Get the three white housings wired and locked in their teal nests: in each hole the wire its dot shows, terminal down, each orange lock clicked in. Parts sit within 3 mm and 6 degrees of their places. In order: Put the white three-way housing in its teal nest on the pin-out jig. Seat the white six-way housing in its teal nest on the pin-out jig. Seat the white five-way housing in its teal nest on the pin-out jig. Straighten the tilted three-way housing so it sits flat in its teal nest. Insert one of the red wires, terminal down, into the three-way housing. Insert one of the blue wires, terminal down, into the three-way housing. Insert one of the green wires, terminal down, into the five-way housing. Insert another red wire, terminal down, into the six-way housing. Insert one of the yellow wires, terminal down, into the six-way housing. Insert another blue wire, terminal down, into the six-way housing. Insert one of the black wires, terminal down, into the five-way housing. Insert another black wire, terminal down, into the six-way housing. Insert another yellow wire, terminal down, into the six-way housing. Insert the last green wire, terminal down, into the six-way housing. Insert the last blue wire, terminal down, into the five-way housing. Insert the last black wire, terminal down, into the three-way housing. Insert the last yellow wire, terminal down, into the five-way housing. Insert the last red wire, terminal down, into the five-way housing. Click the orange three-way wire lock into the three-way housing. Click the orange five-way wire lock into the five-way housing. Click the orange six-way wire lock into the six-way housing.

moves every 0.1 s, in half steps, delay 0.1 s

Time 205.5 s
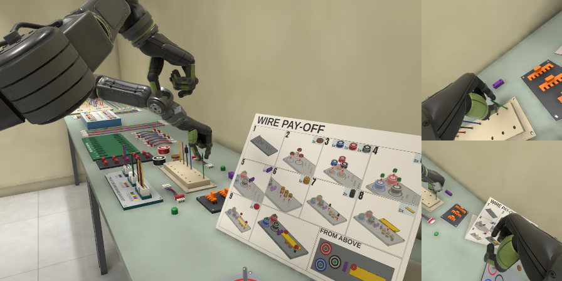C515 R484529435500600500589501545007t517531607i518562608m507544574r490540566l479539560e455508353 L492585521507600502410507457000t515464624i516444626m506456574r490460566l478461560e392523528

Lt500496500i501506500
Lt500495500
Lt500497499i500505499r500500499
Lm500501498r500500498l501500498
L498494501
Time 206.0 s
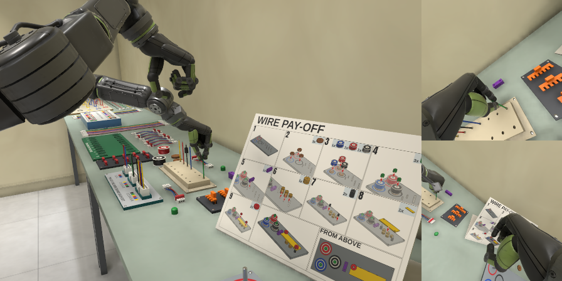C515 R484529435500600500589501545007t517531607i518562608m507544574r490540566l479539560e455508353 L492585521507600502410507457000t515462625i516448626m506456574r490460565l479461559e392523528

L498476501m500500497r500499498e500482496
L496456500e499476498
L492448497e494478502
L486452497e491480506
L474462493e483474511
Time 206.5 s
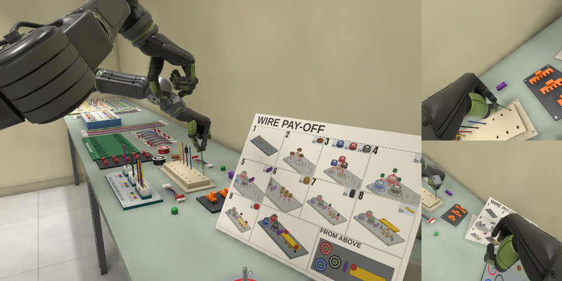C515 R484529435500600500589501545007t517531607i518562608m507544574r490540566l479539560e455508353 L491576521507600502410507457000t514463625i517449626m506456571r490459563l479461558e391517529

L459474489
L439482484500502500500
L422490478
L400496472
L385498467e430478541
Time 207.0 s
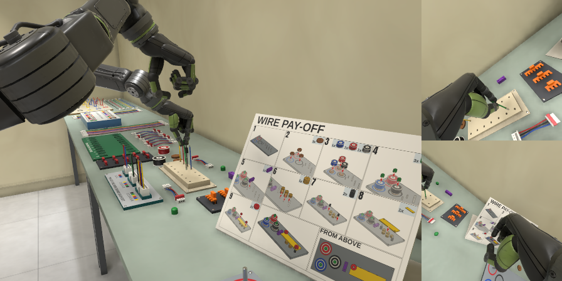C515 R484529435500600500589501545007t517531607i518562608m507544574r490540566l479539560e455508353 L473572516508600502410508458000t514463625i517449626m506456571r490459563l479461558e378511539

L380502465499500503500e430478535
L387504466
L413510471
L438514475
L460514482
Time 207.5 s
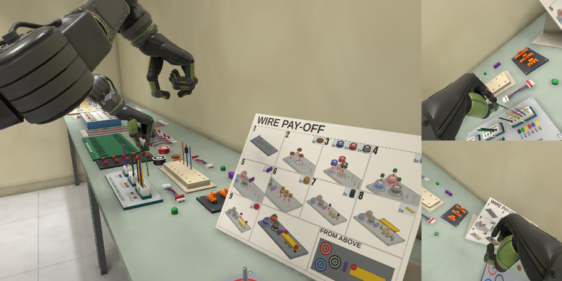C515 R484529435500600500589501545007t517531607i518562608m507544574r490540566l479539560e455508353 L446574508507600502410507458000t514463625i517449626m506456571r490459563l479461558e363509546

L476510488t501495498i500501499r500500499l500500499
L487504495
L493500499
hold
hold
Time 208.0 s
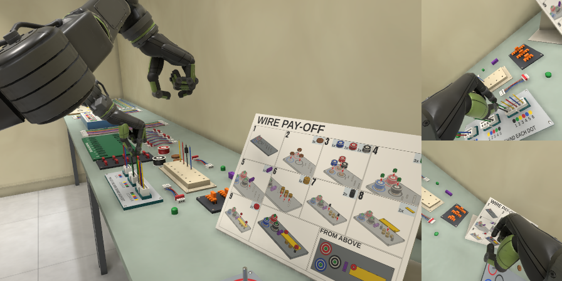C515 R484529436500600499589501545007t517531607i518562608m507544574r490540566l479539560e455508353 L443575507506600502410507458000t515464624i517450625m506456571r490459563l479461557e362510547

L500500500499500503500
L502504499498500505500
L502506499
L500506500
L497508499
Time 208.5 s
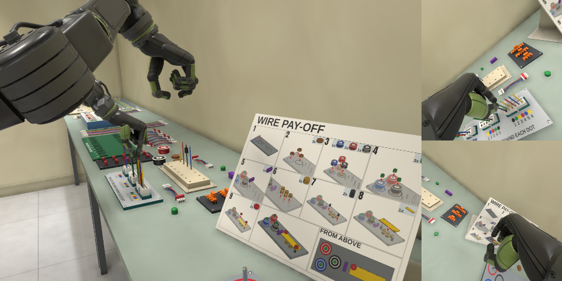C515 R484529436500600499589501545007t517531607i518562608m507544574r490540566l479539560e455508353 L444577507504600501409504458000t515464624i517450625m506456571r490459563l479461557e363511546

L497510499
L497506499
L498502501
hold
hold
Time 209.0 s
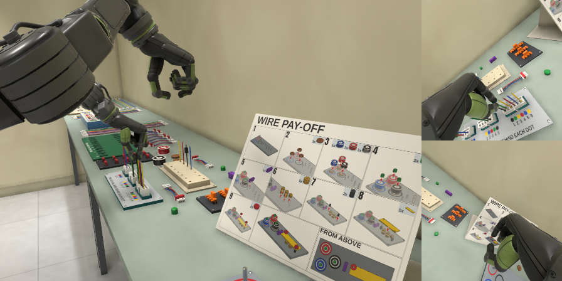C515 R484529435500600499589501545007t517531607i518562608m507544574r490540566l479539560e455508353 L444579507504600501409504458000t515464624i517450625m506456571r490459563l479461557e363512547

hold
L497510499t501496499e504500498
L497522499t500499500
L497518499t500501500i500499500
L497508499t500503500i499496501
L500498500t500504500i499494502
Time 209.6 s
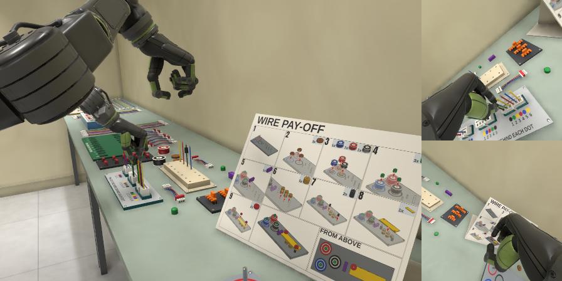C515 R484529435500600499589501545007t517531607i518562608m507544574r490540566l479539560e455508353 L443582507504600501409504458000t514466625i517451625m506456571r490459563l479461557e364513547

L500488500t501509499i498483500m500500502r500500502l500500501
L497468499t500506500i498487500m500500503l500500502
L498456501t500500499i499493499m500500502r500500502
L509460511t500496500i500499500m500500501r500500502
L521470524t500496500m500500501l500500501
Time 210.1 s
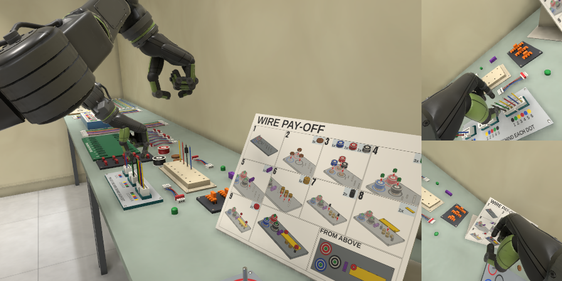C515 R484529435500600500589501545007t517531607i518562608m507544574r490540566l479539560e455508353 L444576507504600501409504458010t515472624i515437625m506456573r490459565l479461559e362510546

L536482541e503492497
L552490559499500498500
L565494575
L575498584501500497500
L579498589e538514487
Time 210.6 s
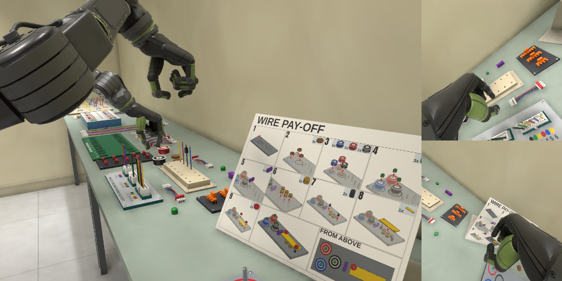C515 R484529436500600499589501545007t517531607i518562608m507544574r490540566l479539560e455508353 L458573522504600500409504458007t515469624i515437626m506456574r490459566l478461559e366512545

L576498586e543514483
L566500572e542518481
L552506559501498497500
L537512543
L525518531501500497500
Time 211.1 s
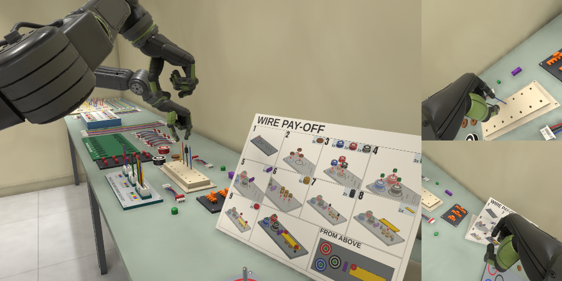C515 R484529436500600499589501545007t517531607i518562608m507544574r490540566l479539560e455508353 L477574542505600501410505457007t515469624i515437626m506456574r490459566l478461559e376517541

L516530517
L507540508
L501540502
L498532501
L497518499
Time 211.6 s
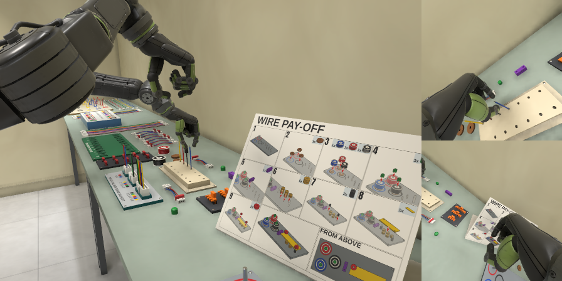C515 R484529436500600499589501545007t517531607i518562608m507544574r490540566l479539560e455508353 L480584546506600501410506458007t515469624i515437626m506456574r490459566l478461559e379523540

hold
hold
L499498498t500495500i500505500
hold
L499498498t500495500i500506500
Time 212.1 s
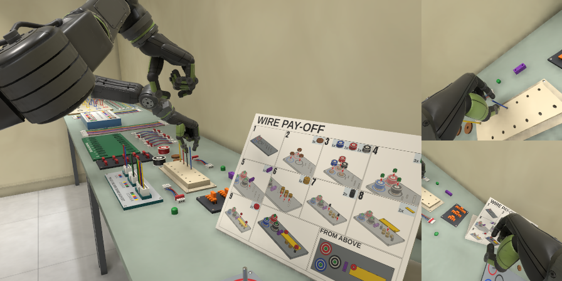C515 R484529435500600499589501545007t517531607i518562608m507544574r490540566l479539560e455508353 L481585546506600501410506458002t515465625i516441626m506456574r490459566l478461559e380523540

Lt500495500i501506500
Lt500495500i501506500
Lt500495500i501506500
Lt500498499i500504499
Lt500497498i500504498m500500498r500500499l501500499
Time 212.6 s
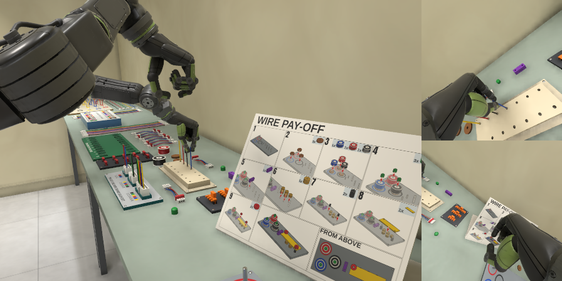C515 R484529435500600499589501545007t517531607i518562608m507544574r490540566l479539560e455508353 L481585546506600501410506457000t515462625i516446626m506456574r490459566l478461559e380523540

L497494499t501497498m500500497r500500498l501500498
L497476499r500500497
L497456499e498474496
L495448498e495472498
L487452495
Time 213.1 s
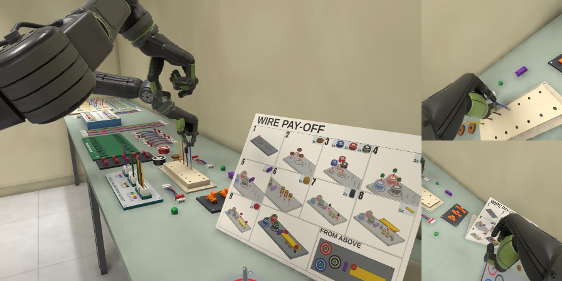C515 R484529436500600499589501545007t517531607i518562608m507544574r490540566l479539560e455508353 L481578546506600501410506457000t515462624i516447625m506456571r490460563l479461557e379519540

L473462492
L458472487
L437484483
L420492479
L400496472e418482531
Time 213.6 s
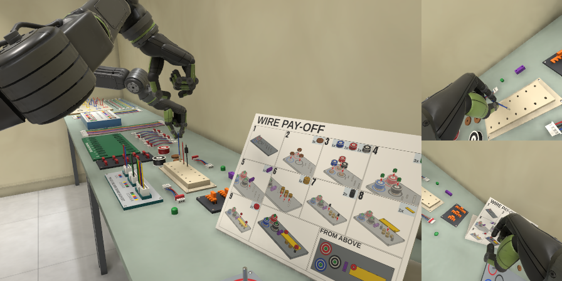C515 R484529436500600500589501545007t517531607i518562608m507544574r490540566l479539560e455508353 L467572542507600501410506457000t515462624i516447625m506456571r490460563l479461557e366514546

L383498468
L380500465
L389504465
L413510471
L441514477e457508507
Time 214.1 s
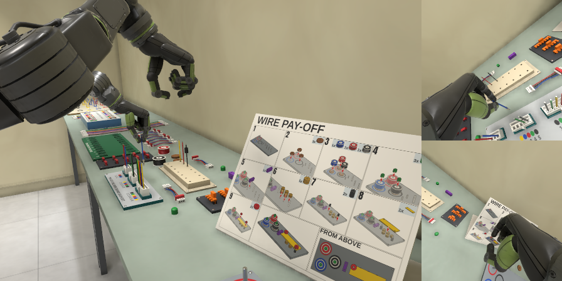C515 R483529436500600500589500545007t517531607i518562608m507544574r490540566l479539560e455508353 L438573534507600501410507457000t515462624i516447625m506456571r490460563l479461557e341515553

L462514481e476504503
L475510486e486504502
L486504493
hold
hold
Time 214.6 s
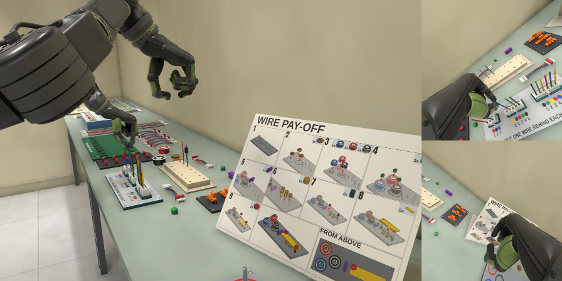C515 R484529436500600499589501545007t517531607i518562608m507544574r490540566l479539560e455508353 L432575531506600501410506457000t515462624i516447625m506456571r490460563l479461557e337516553

hold
hold
hold
hold
L499498498
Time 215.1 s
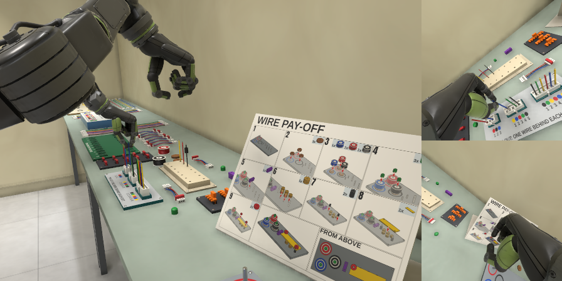C515 R484529436500600499589501545007t517531607i518562608m507544574r490540566l479539560e455508353 L432575531506600501410506457000t515462624i516447625m506456571r490460563l479461557e337516553

L499498498502500499500
hold
L499498498
hold
L497500499
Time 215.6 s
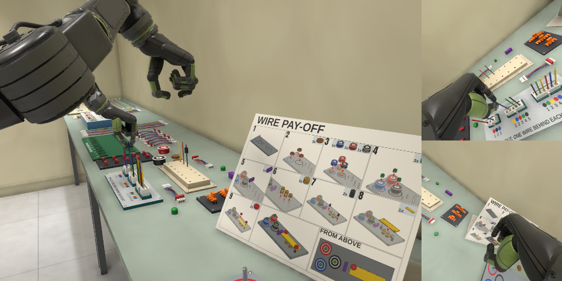C515 R484529436500600499589501545007t517531607i518562608m507544574r490540566l479539560e455508353 L432575531506600502410506457000t515462624i516447625m506456571r490460563l479461557e337516553

L498504501
L498506501
L498506501
L498506501
L497510499
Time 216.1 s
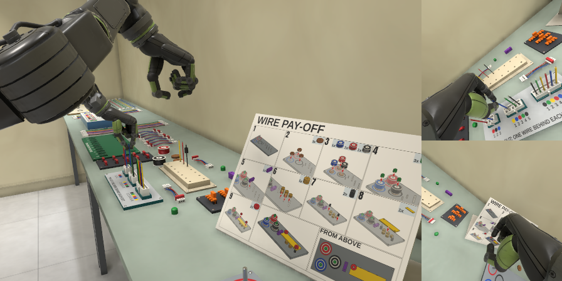C515 R484529436500600499589501545007t517531607i518562608m507544574r490540566l479539560e455508353 L432577531506600502410506458000t515462624i516447625m506456571r490460563l479461557e337517554

L497510499
hold
hold
hold
L499510498t499498500i500501500
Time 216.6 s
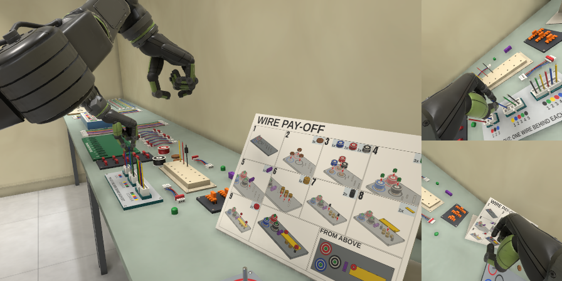C515 R484529436500600499589501545007t517531607i518562608m507544574r490540566l479539560e455508353 L432579531506600502410506458000t515462624i516447625m506456571r490460563l479461557e337517554

L499522498t500499500i500501500
L499520498t500502500i500498500
L499508498t501505500i500496500
L499498498t500507500i499492500m500500501r500500501l500500501
L497488499t500505500i499493500m500500502r500500502
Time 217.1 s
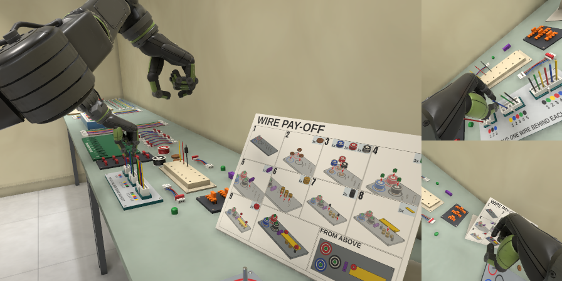C515 R484529436500600499589501545007t517531607i518562608m507544574r490540566l479539560e455508353 L432582531506600501410506458002t515466624i516442626m506456572r490460563l479461557e338519554

L497470499l500500502
L500456500m500500502r500500502
L510458504
L524470512e517480495
L545480521e535482495
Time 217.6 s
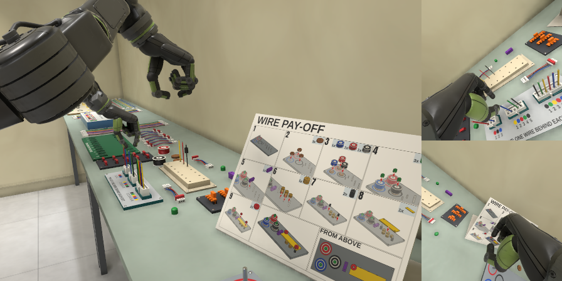C515 R484529436500600499589500545007t517531607i518562608m507544574r490540566l479539560e455508353 L434574533506600502410506458007t515469624i515438626m506456574r490460566l479461559e339515553

L563488533e553488492
L584494541e566492488
L596498550e579498483
L603496551e590502476
L598496549e586504472
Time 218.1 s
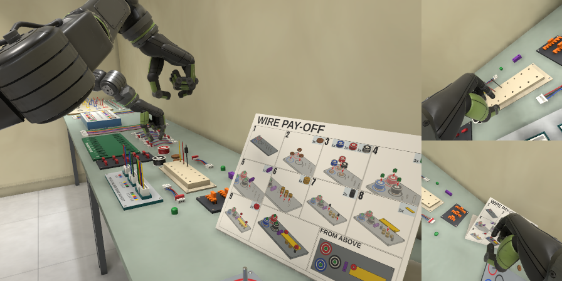C515 R484529436500600499589501545007t517531607i518562608m507544574r490540566l479539560e455508353 L458573545506600501410506458007t515469624i515438626m506456574r490460566l479461559e358514549

L584500541
L566504534
L547512526
L532520519
L517532510
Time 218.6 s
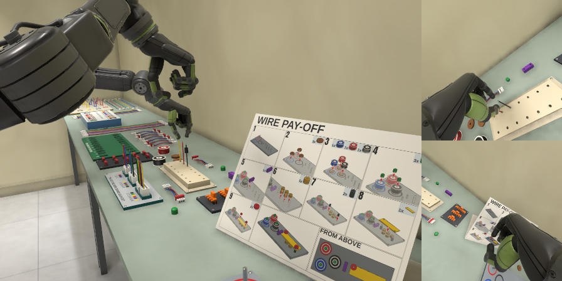C515 R484529436500600499589501545007t517531607i518562608m507544574r490540566l479539560e455508353 L476576553506600501410506458007t515469624i515438626m506456574r490460566l479461559e374518543

L506540504
L503538501
L500532500
L497518499
hold
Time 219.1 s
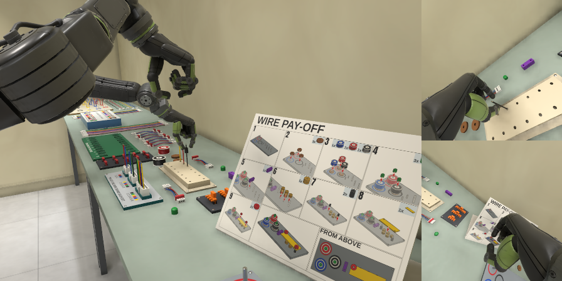C515 R484529436500600499589501545007t517531607i518562608m507544574r490540566l479539560e455508353 L477585554506600501410506458007t515469624i515438626m506456574r490460566l479461559e376523542

hold
hold
hold
hold
L496496500
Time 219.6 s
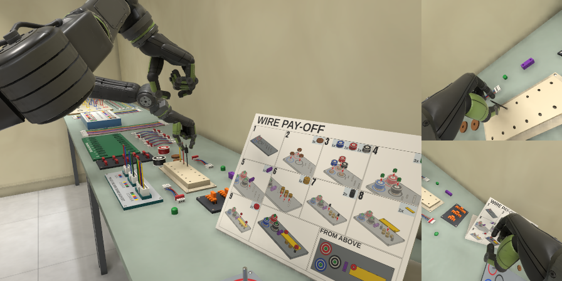C515 R484529436500600499589501545007t517531607i518562608m507544574r490540566l479539560e455508353 L477585554506600501410506458007t515469624i515438626m506456574r490460566l479461559e376523542

hold
hold
hold
Lt500495500i501506500
hold
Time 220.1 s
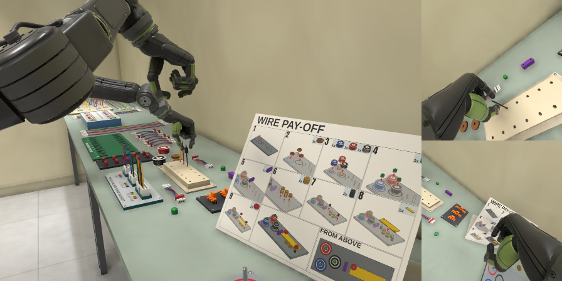C515 R484529436500600499589501545007t517531607i518562608m507544574r490540566l479539560e455508353 L477585554506600501410506457005t515468624i516439626m506456574r490460566l479461559e376523542

Lt500495500i501506500
Lt499496500i500506500
Lt499496500i500506500
Lt500496500
Lt501498499i501504499
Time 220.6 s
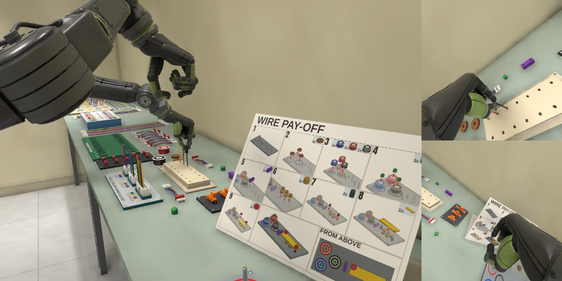C515 R484529436500600499589501545007t517531607i518562608m507544574r490540566l479539560e455508353 L477585554506600501410506458000t515462625i516446626m506456574r490460566l479461559e376523542

Lt501497499i501505499m500500498r500500499l500500499
Lm500500497r500500498l500500498
Lr500500497
Li500502499m500500498l500500498
hold
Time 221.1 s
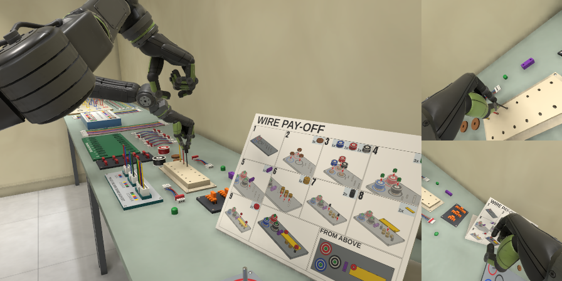C515 R484529436500600499589501545007t517531607i518562608m507544574r490540566l479539560e455508353 L477585554506600501410506458000t515463625i517449626m506456571r490460563l479461557e376523542

hold
L498474501e503484497
L497452499
L493446499
L484454498
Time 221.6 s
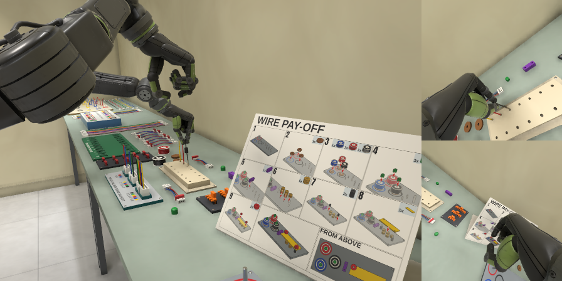C515 R484529436500600499589501545007t517531607i518562608m507544574r490540566l479539560e455508353 L477578554507600502410507457000t515464625i517450625m506456571r490460563l478461557e375519542

L468464496
L449474497
L428486499
L409494498e420488531
L389496498e398492531
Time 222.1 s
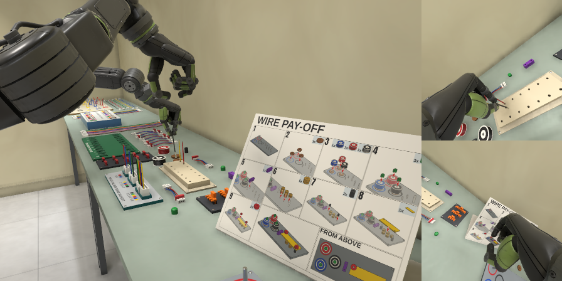C515 R484529436500600500589501545007t517531607i518562608m507544574r490540566l479539560e455508353 L461572554507600502410507457000t515464625i517450625m506456571r490460563l478461557e359515549

L373498496e384504528
L372500494
L382504492
L409508488
L435512483
